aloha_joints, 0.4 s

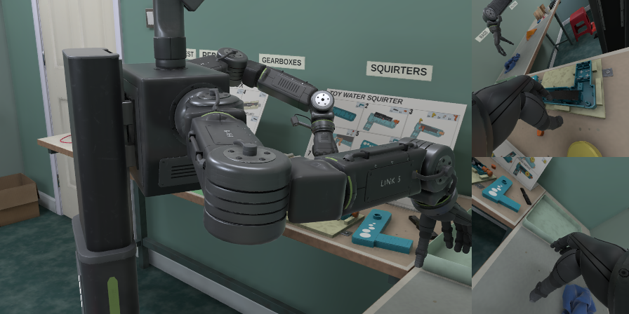R joints 93 109 -97 124 87 -50 0, 378 -428 938, 0 0 -100, 97 26 0, 81, tips 13 -10 103, 18 89 104, 3 90 105, -11 90 102, -24 88 86. L joints 99 38 -117 86 139 -61 -86, 492 123 888, 0 1 -100, 40 92 1, 22, tips 13 -16 104, 13 -64 105, 5 -36 62, -9 -34 55, -18 -33 50. Torso joints 678. Base. Camera -201 -975 1323, 36 89 -29, 93 -38 -1
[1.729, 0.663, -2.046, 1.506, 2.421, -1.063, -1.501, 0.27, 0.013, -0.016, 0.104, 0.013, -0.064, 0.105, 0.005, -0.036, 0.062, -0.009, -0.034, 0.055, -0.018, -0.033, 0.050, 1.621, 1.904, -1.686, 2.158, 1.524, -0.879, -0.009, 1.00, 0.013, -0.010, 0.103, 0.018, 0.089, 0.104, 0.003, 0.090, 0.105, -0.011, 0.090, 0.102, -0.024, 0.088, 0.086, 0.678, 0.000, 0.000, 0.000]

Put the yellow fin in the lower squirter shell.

[1.787, 0.891, -2.103, 1.675, 2.291, -0.806, -1.116, 0.32, 0.013, -0.013, 0.104, 0.013, -0.066, 0.105, 0.005, -0.036, 0.063, -0.008, -0.034, 0.055, -0.018, -0.033, 0.050, 1.622, 1.903, -1.684, 2.157, 1.525, -0.882, -0.008, 1.00, 0.013, -0.010, 0.103, 0.018, 0.089, 0.104, 0.003, 0.090, 0.105, -0.011, 0.090, 0.102, -0.024, 0.088, 0.086, 0.677, 0.000, 0.000, 0.000]
